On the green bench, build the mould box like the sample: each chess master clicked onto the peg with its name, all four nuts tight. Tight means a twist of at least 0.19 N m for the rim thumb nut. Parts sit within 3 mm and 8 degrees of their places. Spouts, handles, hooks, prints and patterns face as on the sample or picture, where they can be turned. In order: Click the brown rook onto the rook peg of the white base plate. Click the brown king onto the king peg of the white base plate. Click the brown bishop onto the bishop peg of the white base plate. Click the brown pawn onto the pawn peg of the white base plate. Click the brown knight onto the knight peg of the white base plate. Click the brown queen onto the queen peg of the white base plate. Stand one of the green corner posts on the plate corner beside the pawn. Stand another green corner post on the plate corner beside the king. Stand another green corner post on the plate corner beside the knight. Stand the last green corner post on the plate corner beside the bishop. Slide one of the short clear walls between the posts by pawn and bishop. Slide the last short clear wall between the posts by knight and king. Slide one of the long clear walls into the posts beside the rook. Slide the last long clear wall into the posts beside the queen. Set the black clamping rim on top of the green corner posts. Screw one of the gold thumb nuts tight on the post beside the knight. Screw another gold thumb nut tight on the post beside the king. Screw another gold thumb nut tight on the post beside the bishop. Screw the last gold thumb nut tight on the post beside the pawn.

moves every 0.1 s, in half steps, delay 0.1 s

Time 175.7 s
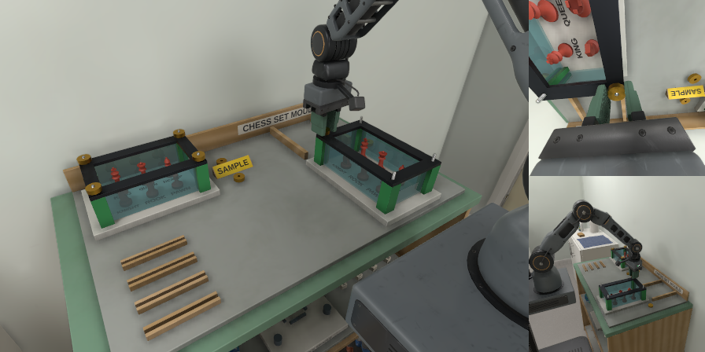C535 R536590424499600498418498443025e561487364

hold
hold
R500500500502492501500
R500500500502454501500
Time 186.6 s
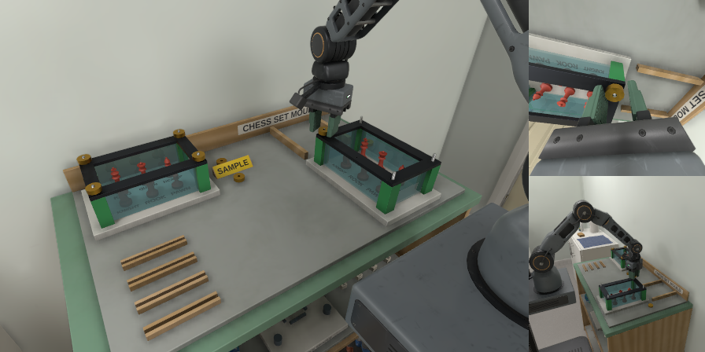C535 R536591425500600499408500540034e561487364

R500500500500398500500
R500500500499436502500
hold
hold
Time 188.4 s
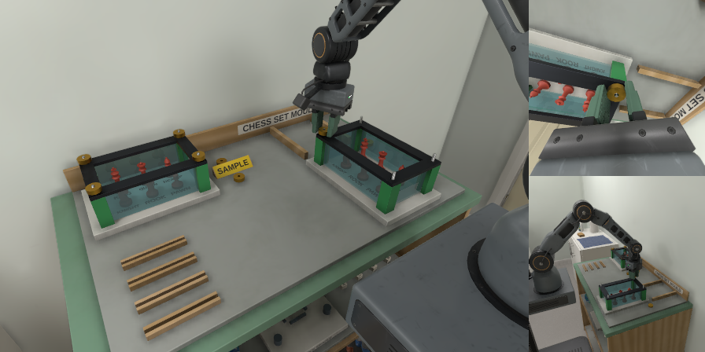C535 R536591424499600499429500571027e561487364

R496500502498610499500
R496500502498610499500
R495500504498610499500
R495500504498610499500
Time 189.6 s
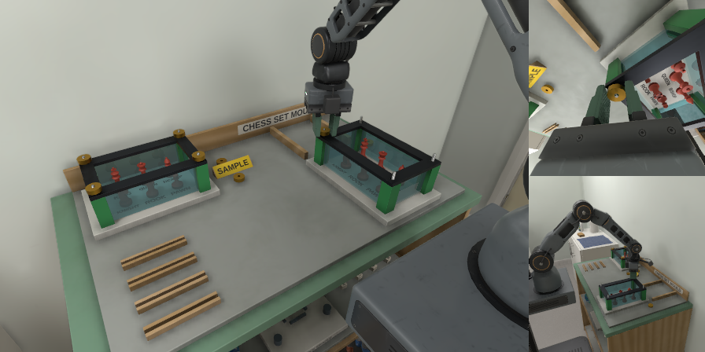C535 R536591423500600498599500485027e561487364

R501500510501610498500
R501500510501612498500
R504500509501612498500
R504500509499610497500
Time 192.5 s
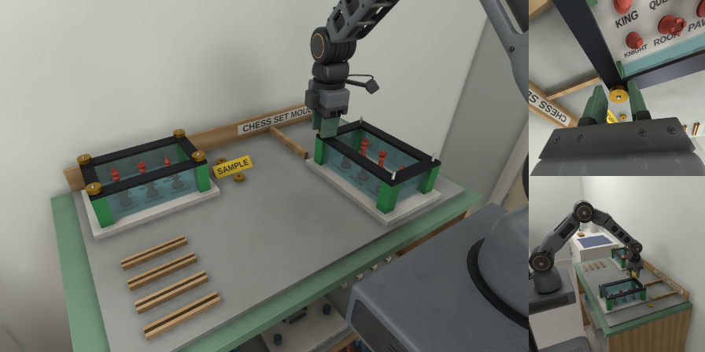C535 R536592424500600499550499414034e561487364

R500500500502388501500
R500500500502388501500
R500500500500390500500
R500500500500390500500
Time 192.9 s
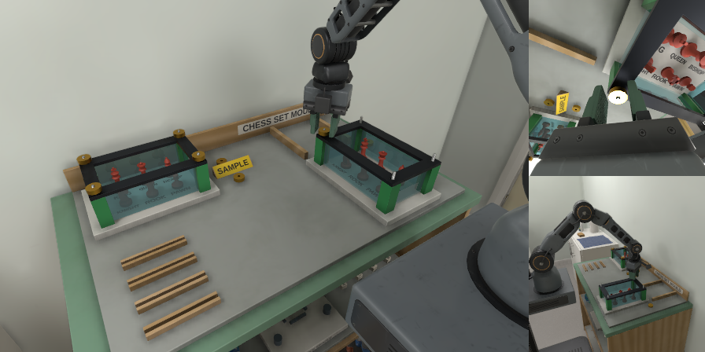C535 R536592424500600499598500480034e561487364

R500500500502390501500
R500500500502390501500
R500500500500390500500
R500500500500390500500
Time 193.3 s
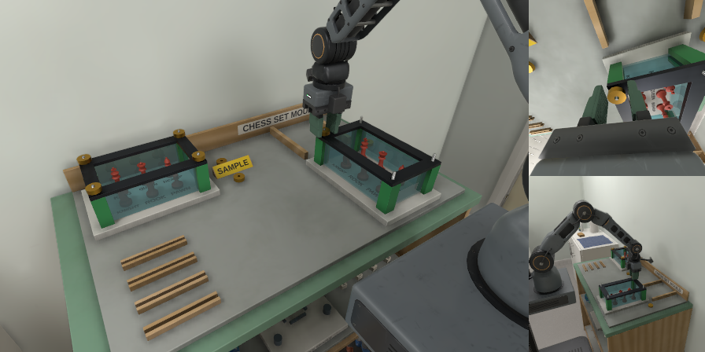C535 R536592424500600499581501559034e561487364

R500500500501390503500
R500500500501390503500
R500500500502390501500
R500500500502390501500
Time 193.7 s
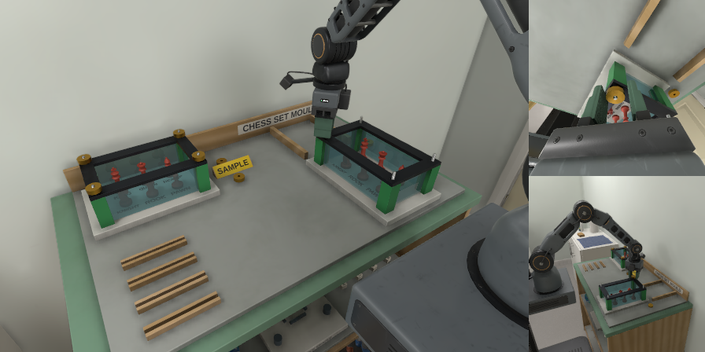C535 R536592424499600499510502599034e561487364

R500500500500390500500
R500500500500390500500
R500500500502388501500
R500498500502388501500
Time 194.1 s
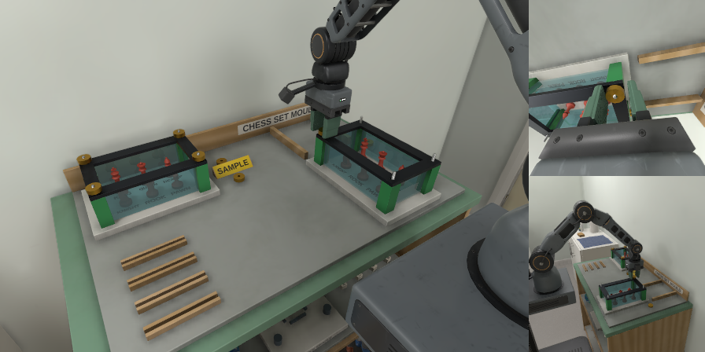C535 R536592424500600498433501574034e561487364

R500498500502390501500
R500500500502390501500
R500500500501398503500
R500500500499436502500
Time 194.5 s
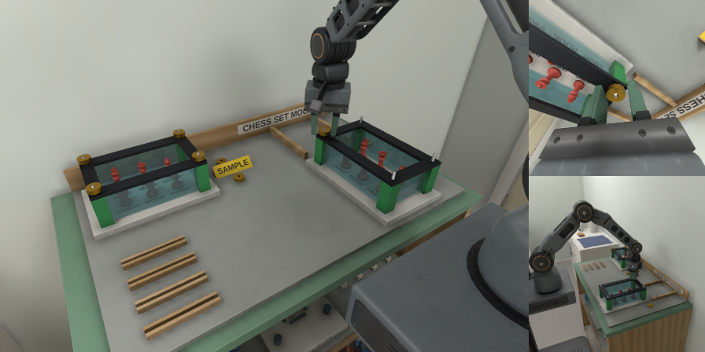C535 R536592424500600499400500500034e561487364

R502500501500478500500
hold
R500500500
R500500500500500500488
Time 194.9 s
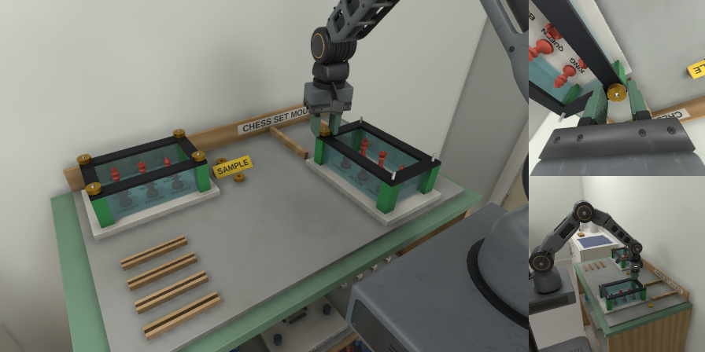C535 R536592424500600499402499481034e561487364

hold
R501500498
hold
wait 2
R500500500500508500500
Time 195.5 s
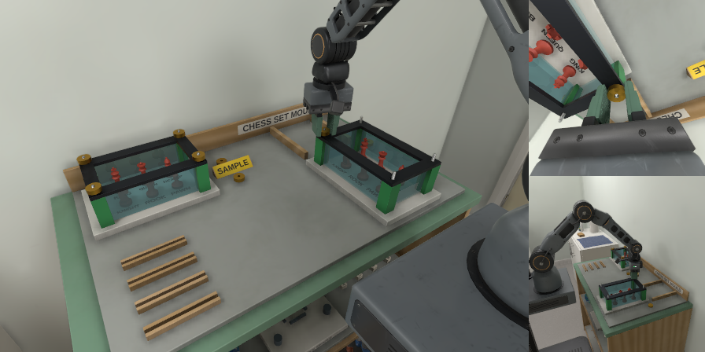C535 R536592424500600499402499482026e561487364

R500500500500546500500
R500500500498588499500
R500500500498608499500
R500500500498610499500
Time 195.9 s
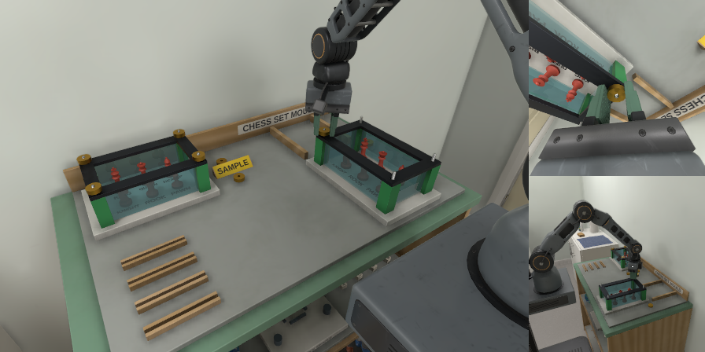C535 R536592424499600499407500536025e561487364

R500500500498610499500
R498500499498610499500
R497500501499610497500
R497500501497610498500
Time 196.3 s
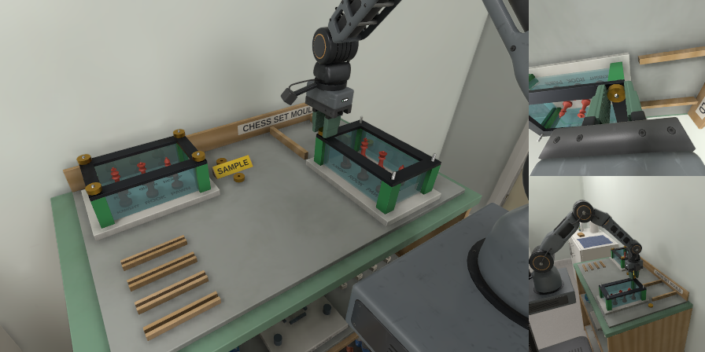C535 R536592424500600499464501593025e561487364

R496500502498610499500
R496500502498610499500
R498500503498610499500
R497500505498612499500
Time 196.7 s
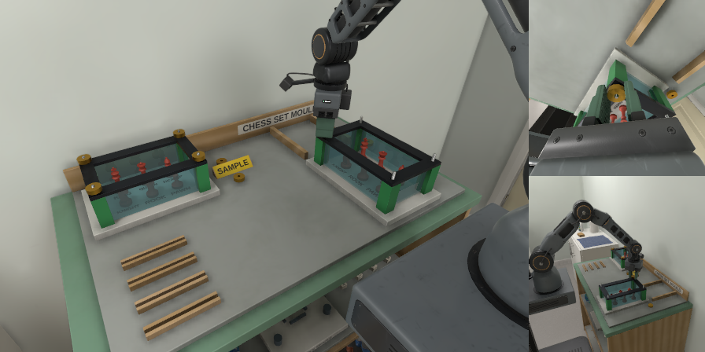C535 R536592424500600498545501589025e561487364

R497500505500612500500
R497500505500610500500
R497500505500610500500
R499500506501610498500
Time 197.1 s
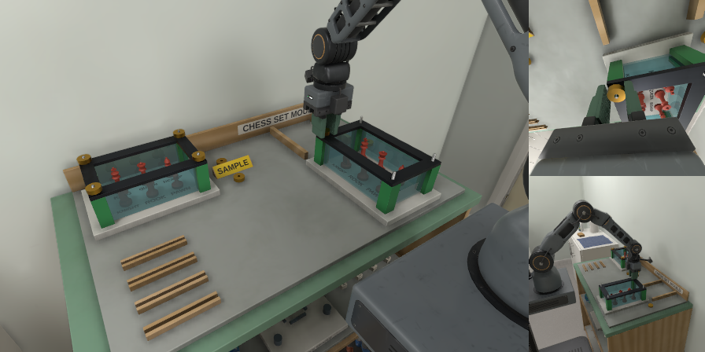C535 R536592423500600498597501526025e561487364

R499500506501610498500
R499500506501610498500
R500500507501610498500
R501500506498610499500
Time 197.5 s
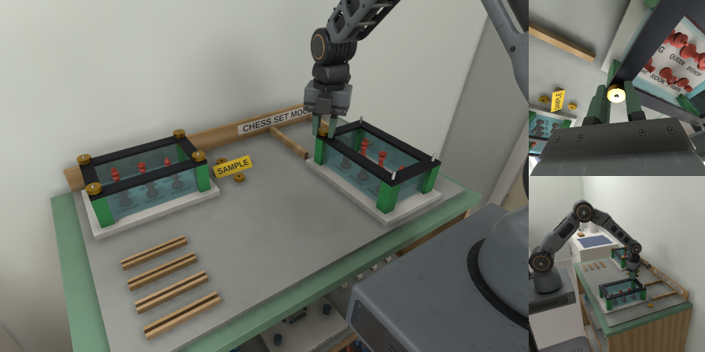C535 R536592423500600498584499446025e561487364

R503500507498612499500
R503500507499612497500
R504500505499610497500
R504500505499610497500
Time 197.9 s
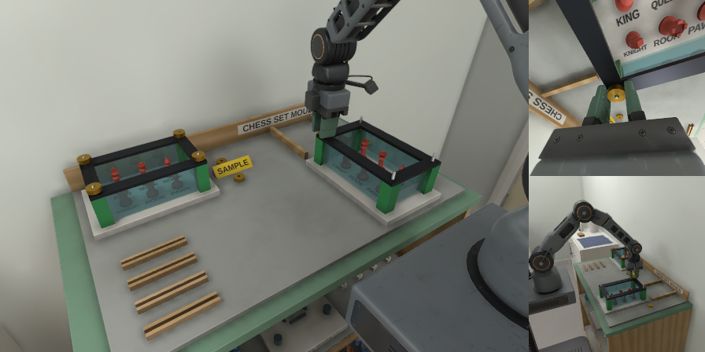C535 R536592424499600498516498401025e561487364

R504500505499610497500
R503500502499610497500
R503500502499610497500
R503500502498604499500
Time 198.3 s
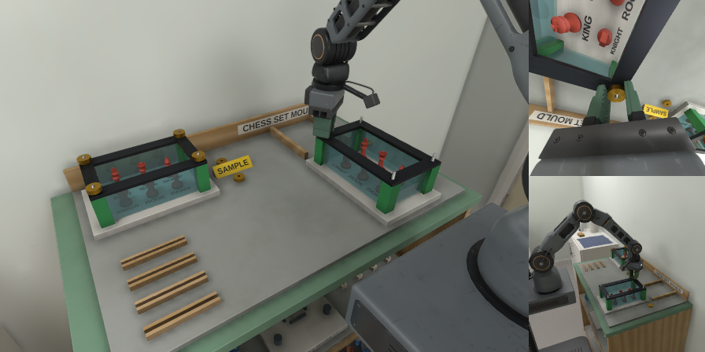C535 R536592424499600499438499422025e561487364

R502500501498564499500
R502500501498522499500
hold
hold
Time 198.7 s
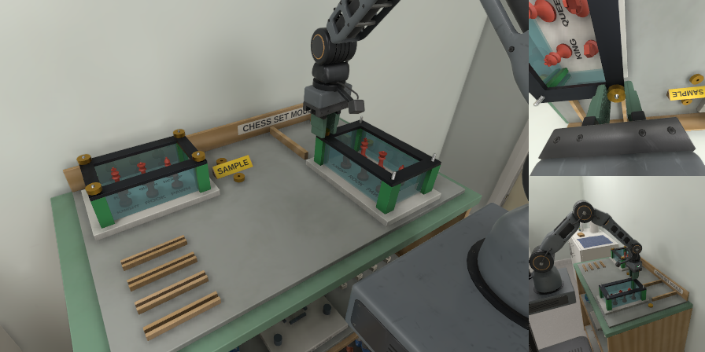C535 R536592424499600499418499443025e561487364

R502500501500500500510
R502500501500500500509
hold
hold
R500500500500490500500
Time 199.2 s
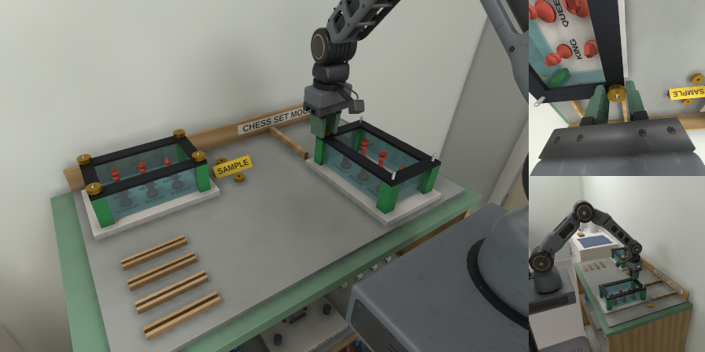C535 R536592424499600499417499444034e561487364

R500500500500452500500
R500500500500412500500
R500500500502394501500
R500500500502390501500
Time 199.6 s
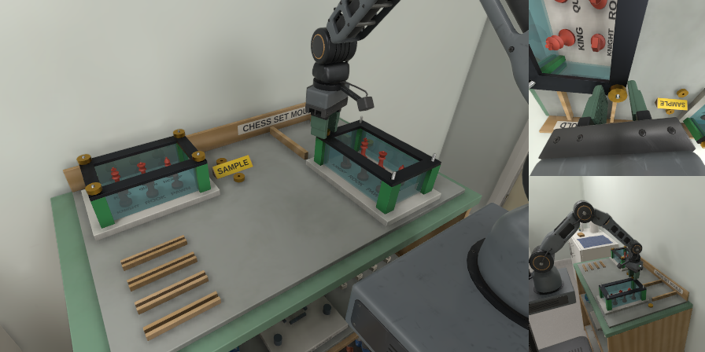C535 R536592424500600498450498413034e561487364

R501500498502390501500
R500500500500390500500
R500500500500390500500
R500500500502388501500
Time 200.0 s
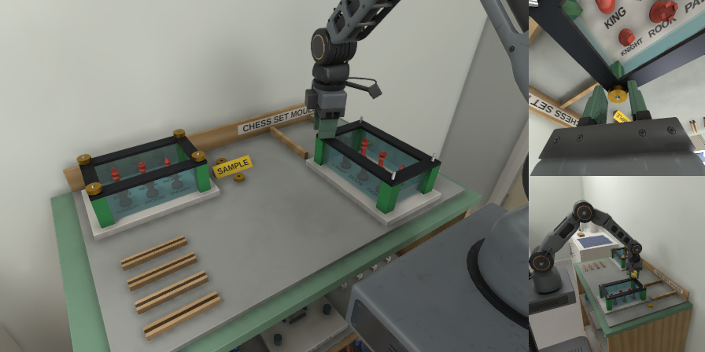C535 R536592424500600499531499405034e561487364

R500500500501388503500
R500500500499390502500
R500500500500390500500
R500500500502390501500
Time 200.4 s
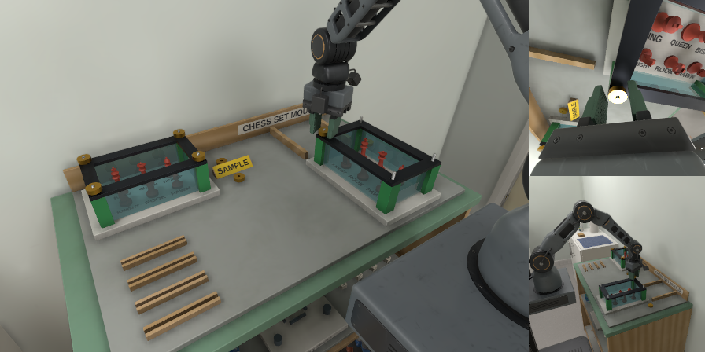C535 R536592424500600498592500460034e561487364

R500500500502390501500
R502500501502390501500
R500500500502390501500
R500500500500390500500
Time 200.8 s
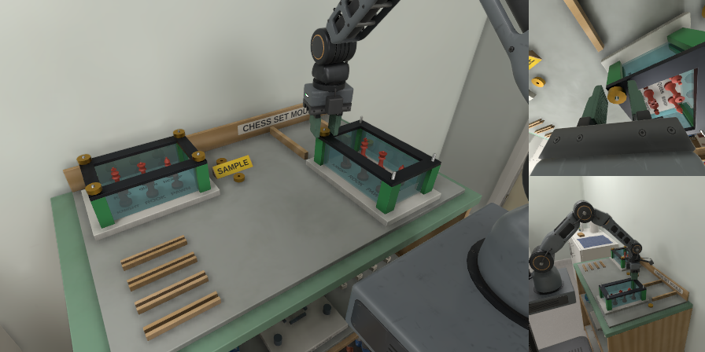C535 R536592424500600499591501541034e561487364

R500500500500390500500
R500500500501390503500
R500500500501390503500
R500500500502390501500
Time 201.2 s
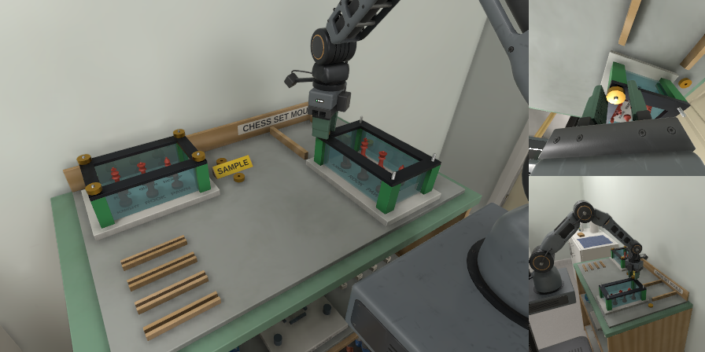C535 R536592424499600499531502595034e561487364

R500500500502388501500
R500498500502388501500
R500498500502390501500
R500500500502390501500
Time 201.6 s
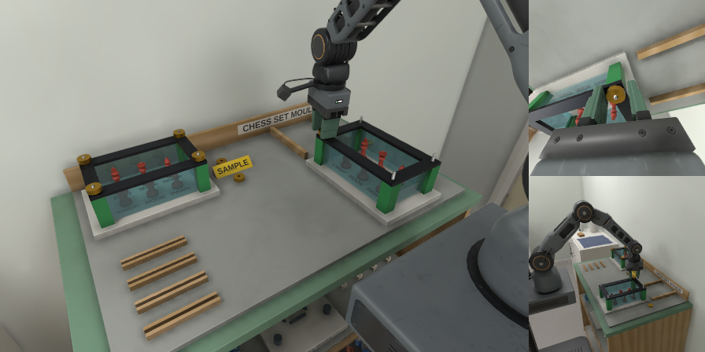C535 R536592424499600499449501586034e561487364

R500500500500390500500
R500500500500398500500
R500500500502436501500
hold
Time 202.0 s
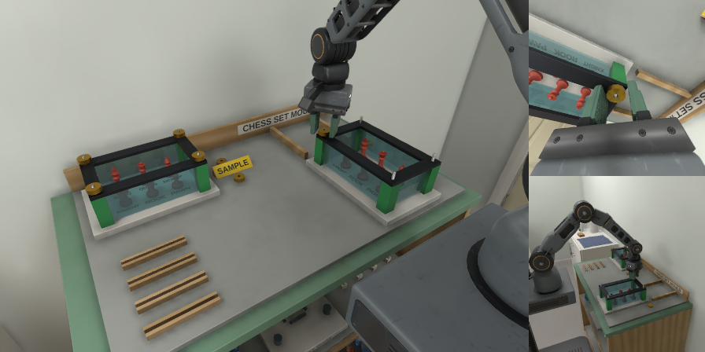C535 R536592424500600498404500527034e561487364

hold
R500500500500500500500
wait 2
R500500500500500500495
hold
R501500498500500500495
hold
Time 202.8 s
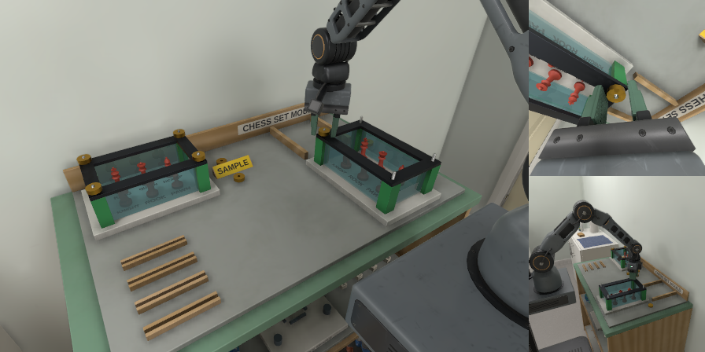C535 R536592424499600499403500523034e561487364

R502500501500500500495
R502500501
R500500500500500500495
R501500498500500500495
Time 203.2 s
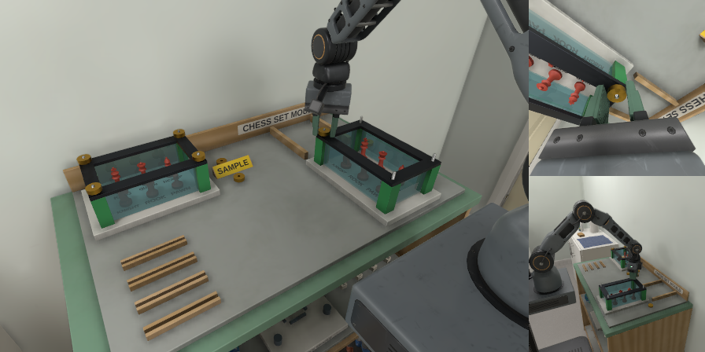C535 R536592424499600499403500523026e561487364

hold
R501500498500500500495
R501500498500508500504
R501500498498544499500
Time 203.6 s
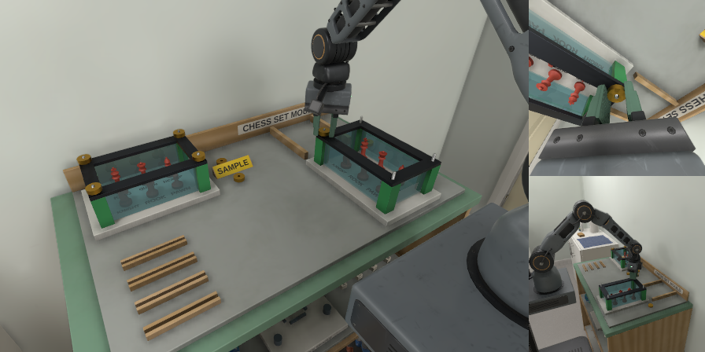C535 R536592424499600499403500524025e561487364

R501500498498582499500
R501500498498600499500
R500500500498604499500
R498500499497604498500
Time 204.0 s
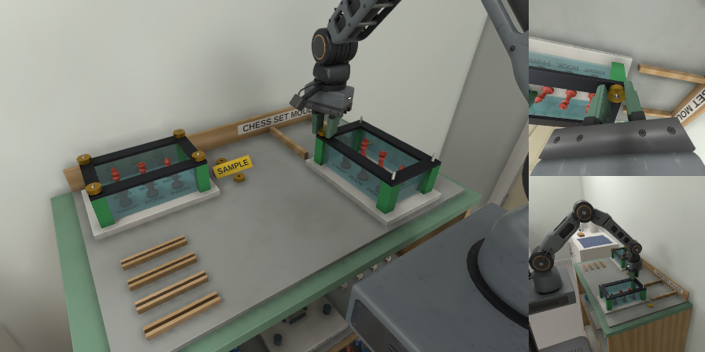C535 R536592424499600499434500575025e561487364

R498500499497604498500
R499500502498606499500
R499500502498608499504
R499500502500608500504
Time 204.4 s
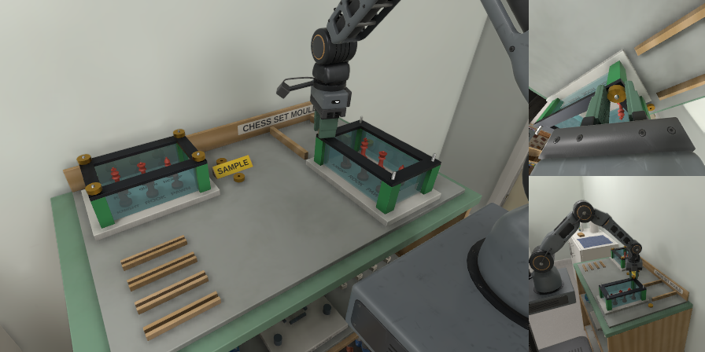C535 R536592424500600498505502600028e561487364

R499500502500606500500
R501500503498604499500
R502500501498598499500
R502500501498562499500
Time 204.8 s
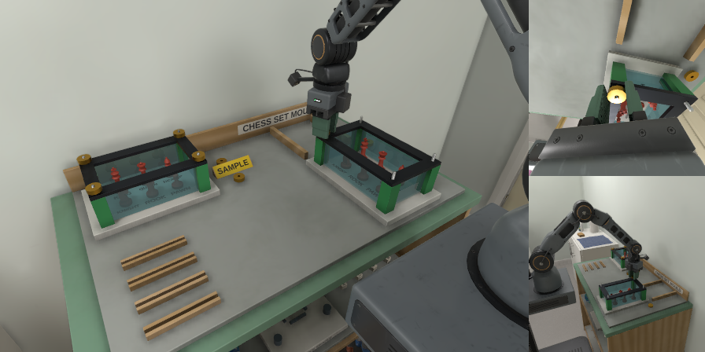C535 R536592424500600499574501568028e561487364

R502500501500522500500
hold
R502500501500502500500
hold
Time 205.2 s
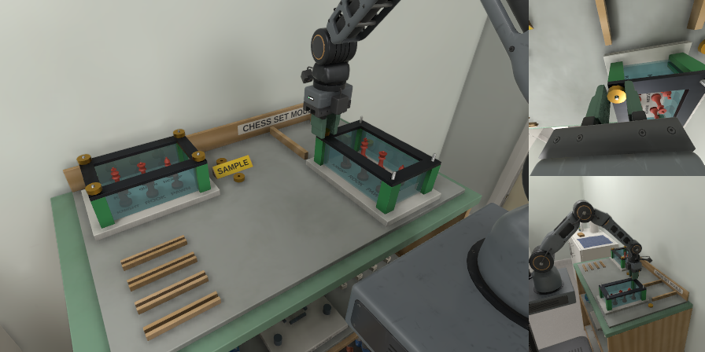C535 R536592424500600499585501553027e561487364

hold
R501500503500498500513
hold
hold
hold
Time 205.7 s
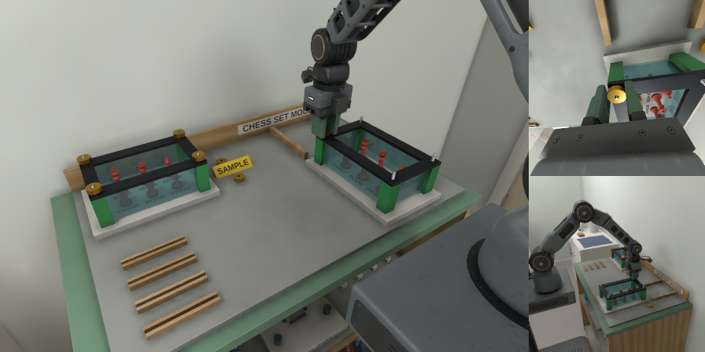C535 R536592424500600499585501553034e561487364

hold
R501500498500500500500
R501498498
R498480499
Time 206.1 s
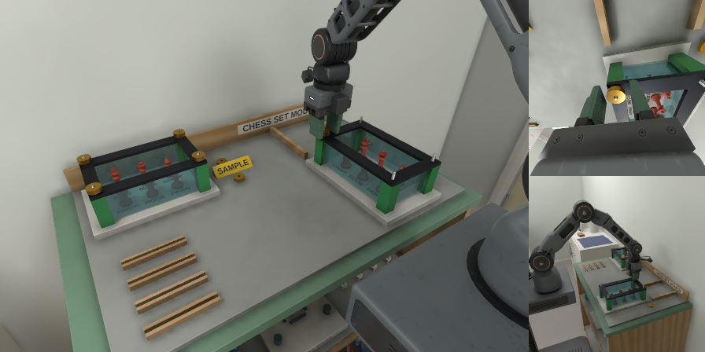C535 R536592424500600499585501553040e561487364

R492462498
R461462490
R429476482
R408492479
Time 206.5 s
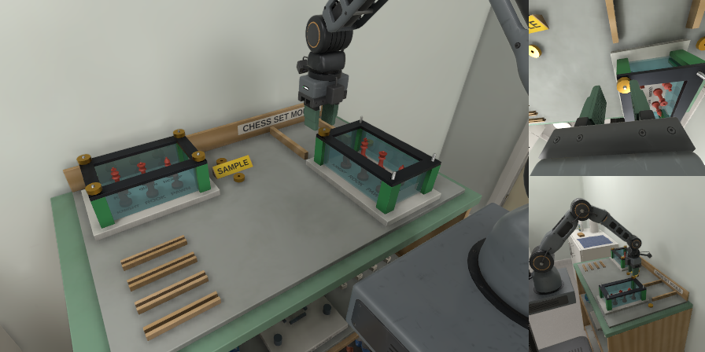C535 R528585422500600499585501553040e559485361

R404502476
R403508478
R403512478502500501500
R404520476
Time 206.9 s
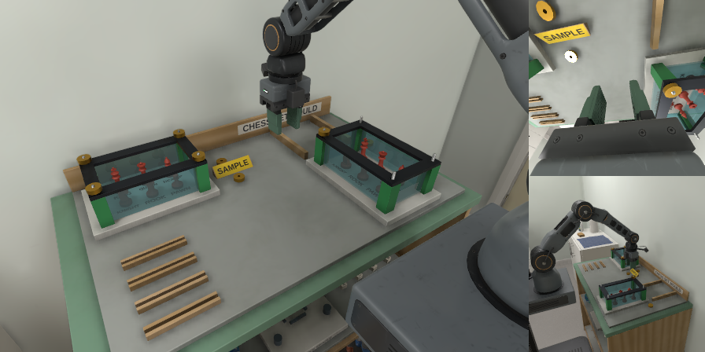C535 R507586417500600499585500553040e548490360

R409528477
R418542480
R432554484500500500500
R457554490
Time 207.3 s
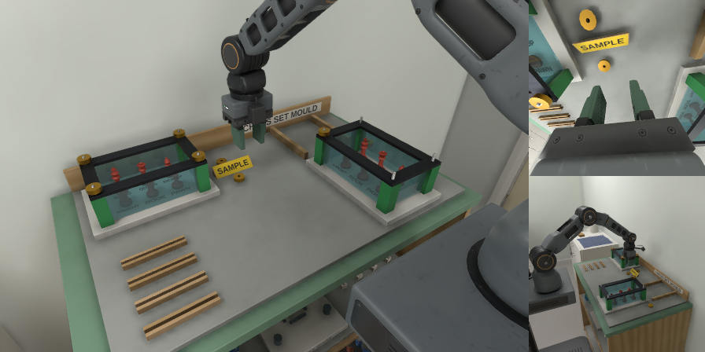C535 R489595413501600500585500553040e537500360

R482544496
R496524500
hold
hold
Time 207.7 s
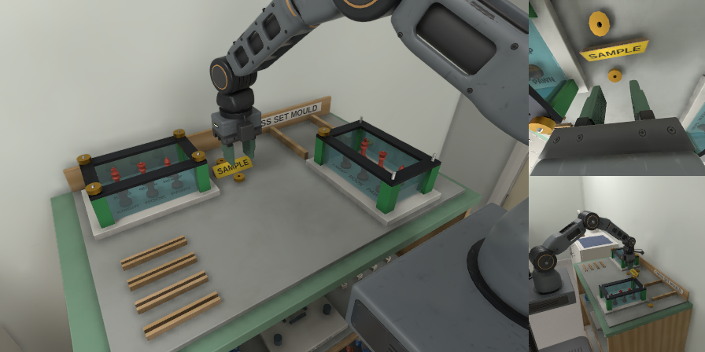C535 R486601412500600500585500553040e535504361

hold
hold
R500540496
R498576492
R497570493
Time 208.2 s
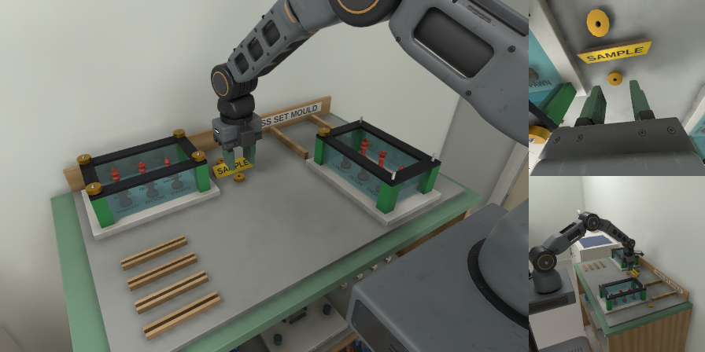C535 R486610412500600500585500553040e533508363

R498540499
R500516500
hold
hold
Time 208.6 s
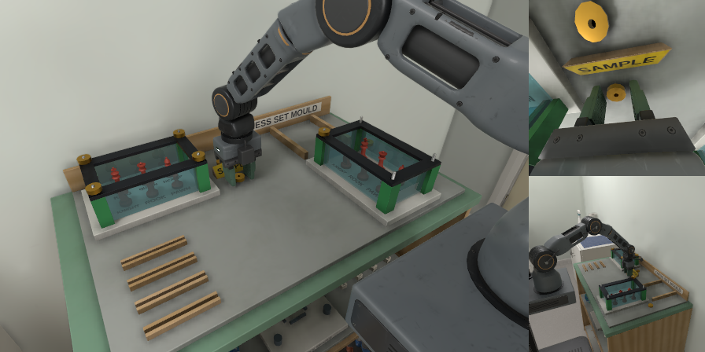C535 R486615411500600500585500553040e532512364

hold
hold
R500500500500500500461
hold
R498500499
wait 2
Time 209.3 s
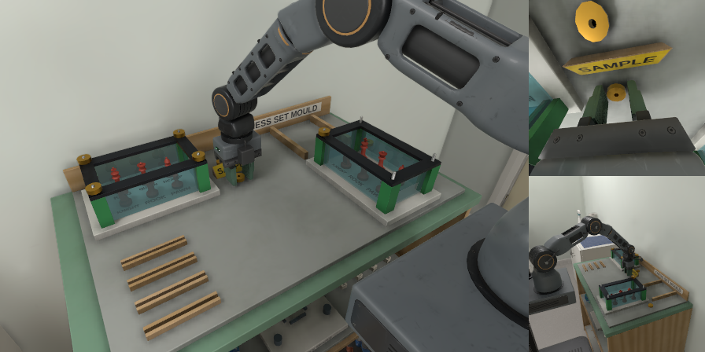C535 R486615411500600500585500553026e532512364

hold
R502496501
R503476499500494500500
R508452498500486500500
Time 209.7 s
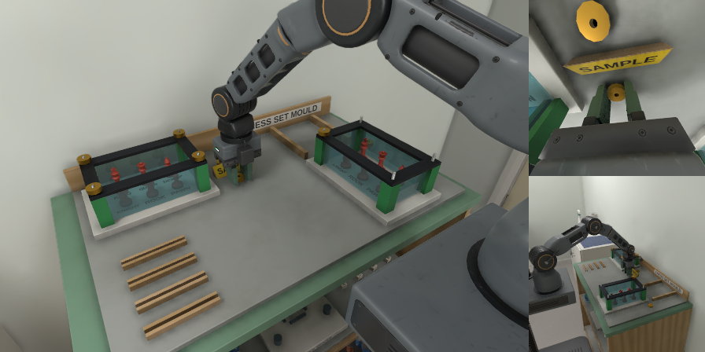C535 R486614411500600500585500553025e533510363

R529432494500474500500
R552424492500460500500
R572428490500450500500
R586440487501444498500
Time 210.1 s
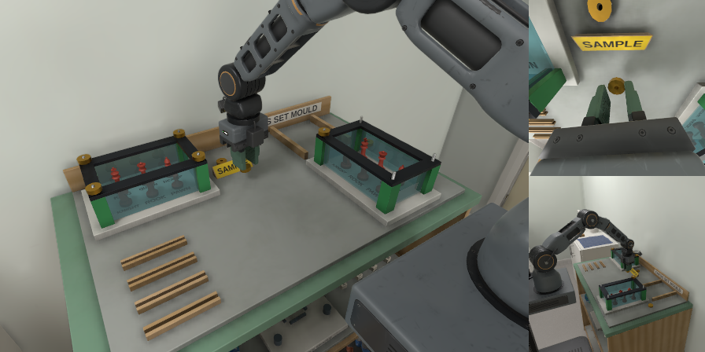C535 R493599410499600500570500572024e541495359

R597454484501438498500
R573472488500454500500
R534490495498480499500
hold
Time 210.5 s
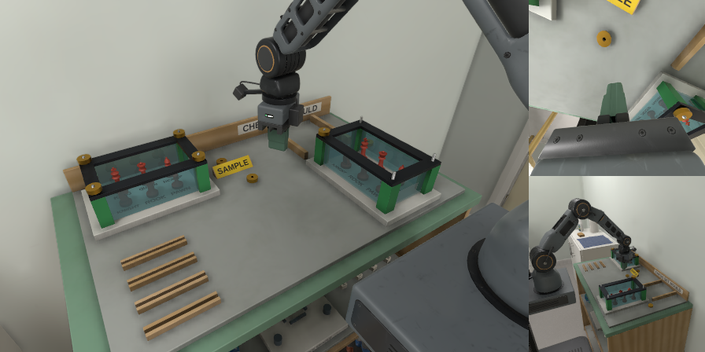C535 R510591407499600500539500592000e550485355

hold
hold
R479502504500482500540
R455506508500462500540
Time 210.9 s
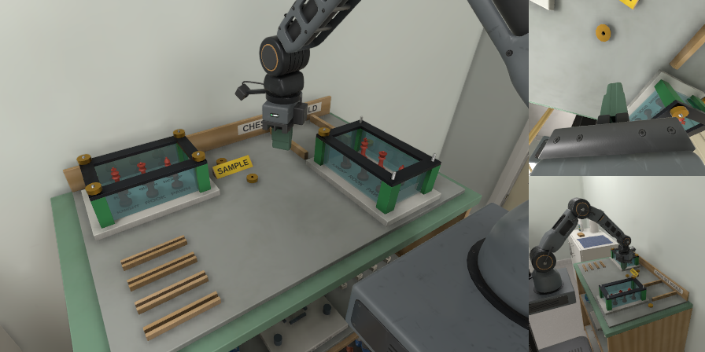C535 R510591407500600500537500593000e549486356

R436520512500446500540
R428534514500438500540
R446544511500450500540
R472542507502468501538
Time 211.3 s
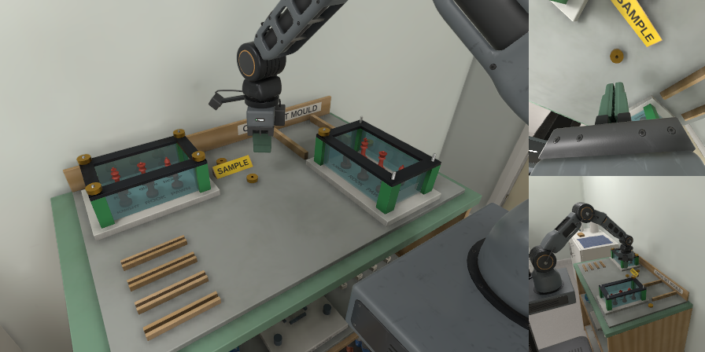C535 R496596410500600499497501600011e540496360

R492526502502486501500
hold
hold
hold
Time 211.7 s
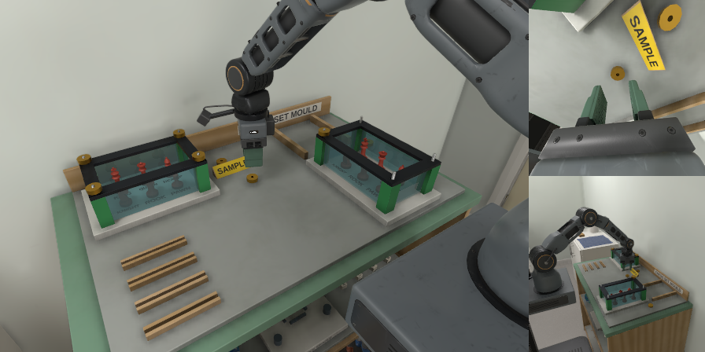C535 R494601410500600500487500599044e539498360

hold
hold
R499540502
R498576503
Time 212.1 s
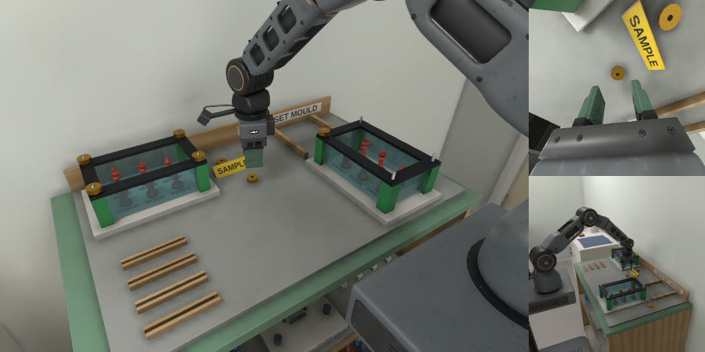C535 R494604410500600500488500599044e538500361

R498572503
R501540503
R503516499
R500506500
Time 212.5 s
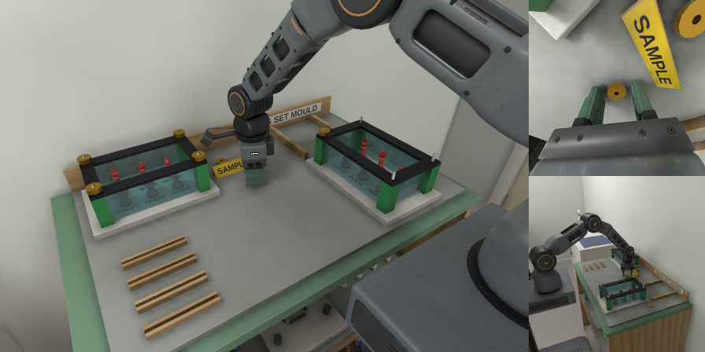C535 R494615411500600500488500599044e536507364

hold
hold
R500498500500498500460
R500498500500498500460
R501498498500500500460
